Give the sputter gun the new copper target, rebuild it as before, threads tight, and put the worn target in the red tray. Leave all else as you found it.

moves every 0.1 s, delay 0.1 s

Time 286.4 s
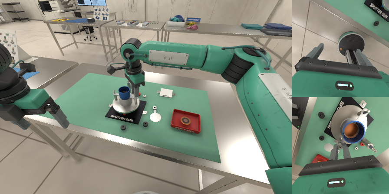C542 R489600360500600499451501587017e579547335 L425583303500600499600500502110e344553266

R501504499
R501505499
R501505499
R501505499
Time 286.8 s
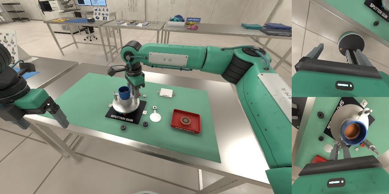C542 R489602360500600499451500587017e579547335 L425583303500600499600500502110e344553266

R501503499
hold
hold
R501500499500500500510
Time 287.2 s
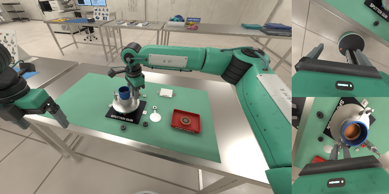C542 R489603360500600499451500587017e579548335 L425583303500600499600500502110e344553266

hold
hold
hold
R501493499
R501482499
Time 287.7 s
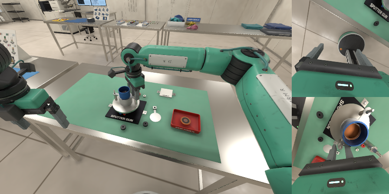C542 R489603360500600499451500587027e579548335 L425583303500600499600500502110e344553266

R503476503500508500500
R506476511500523500500
R510489523500535500505
R514509535501540500500
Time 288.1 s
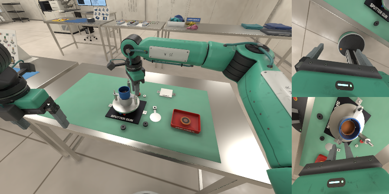C542 R491594364500600499471501596027e579544334 L425583303500600499600500502110e344553267

R516526541501542500500
R516535540500542500500
R514538537500542500500
R513541534501542500500
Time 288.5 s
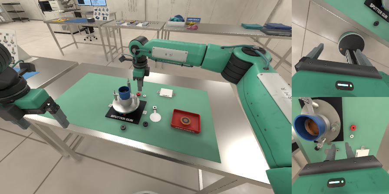C542 R497606380499600499532501595032e578550335 L425583303500600499600500502110e344553266

R511539526501537500500
R507533514501529500500
R504522506501519500500
hold
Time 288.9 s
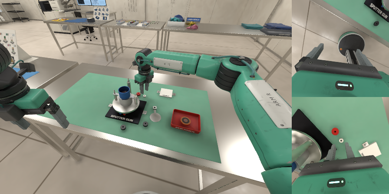C542 R501621390500600500573500568032e577558336 L425583303500600499600500502110e344553266

R501501499500502500500
hold
hold
R500505499
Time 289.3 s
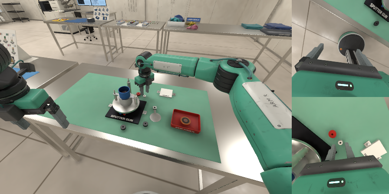C542 R501623390500600500576500565032e577558336 L425583303500600499600500502110e344553266

R500510499
R500513499
R501512499e496505501
R501509499
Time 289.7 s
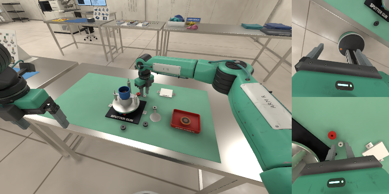C542 R500626390500600500576500565032e576560336 L425583303500600499600500502110e344553266

R501505499
hold
R501500499
R501499499500500500468
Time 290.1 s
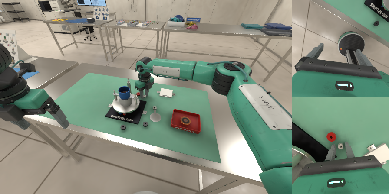C542 R500630390500600500576500565032e576561336 L425583303500600499600500502110e344553266

hold
hold
hold
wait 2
R501488499
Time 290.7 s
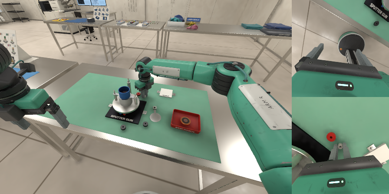C542 R501630390500600500576500565017e576561336 L425583303500600499600500502110e344553266

R501474499
R501459499
R500449499
R498444498500502500500
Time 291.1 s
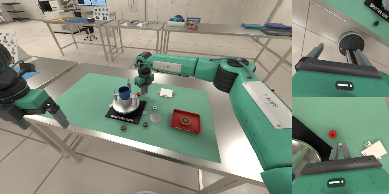C542 R500620390500600500576500565017e577556336 L425583303500600499600500502110e344553266

R495443496500503500500
R488446492500504500500
R480449487500504500500
R472455482500505500500
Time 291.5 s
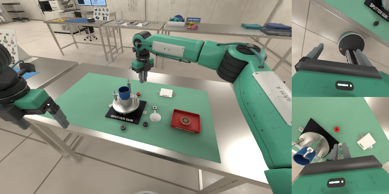C542 R498597389499600500578500562017e574545335 L425583303500600499600500502110e344553266

R466460479500505500500
R461470475500504500500
R457479473500504500500
R454492471500505500500
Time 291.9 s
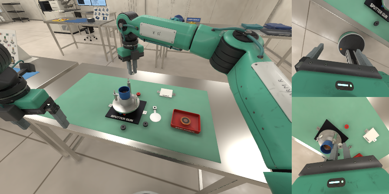C542 R481579379500600500583500556017e560535333 L425583303500600499600500502110e344553266

R455505472500505500500
R464524478500504500500
R476538484500504500500e482514501
R488539491e491517503
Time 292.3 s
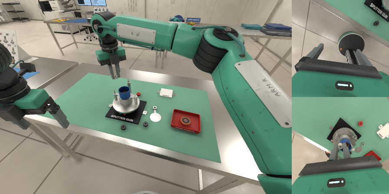C542 R464585370500600500586500550017e549537332 L425583303500600499600500502110e345553267

R497530496501501501500e498516504
R501517499e500511503
R502505499e499504501
hold
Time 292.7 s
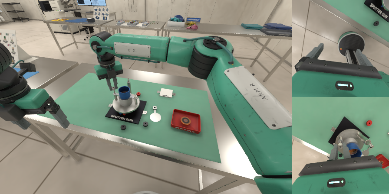C542 R461596368500600501587500549017e549541333 L425583303500600499600500502110e345553267

hold
hold
hold
R501500499
R501502499
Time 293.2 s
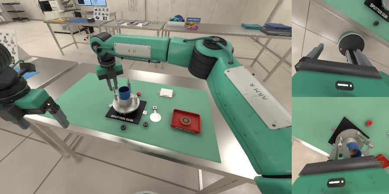C542 R461596368500600501587500549017e549541333 L425583303500600499600500502110e345553267

R501504499
R501505499
R501505498
R501504498
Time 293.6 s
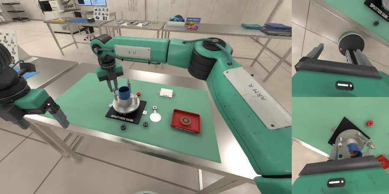C542 R461598368500600501587500549017e549542334 L425583303500600499600500502110e345553267

R502504499
R502504499
R501505499
R501505499
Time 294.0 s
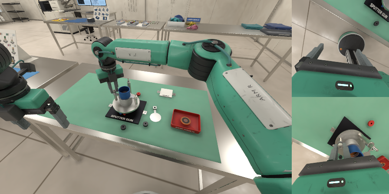C542 R461601368500600501587500549017e549543334 L425583303500600499600500502110e345553267

R501505499
R501504499
R501503499
R501502499
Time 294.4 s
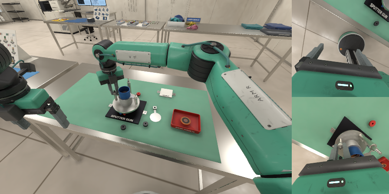C542 R461603368500600501587500549017e549544334 L425583303500600499600500502110e345553267

hold
hold
R501499499
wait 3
R501499499500500500510
hold
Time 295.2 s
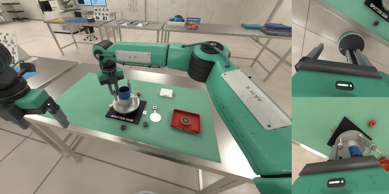C542 R461603368500600501587500549017e549544334 L425583303500600499600500502110e345553267

hold
hold
R501495499
R501487499
R501475498500494500500
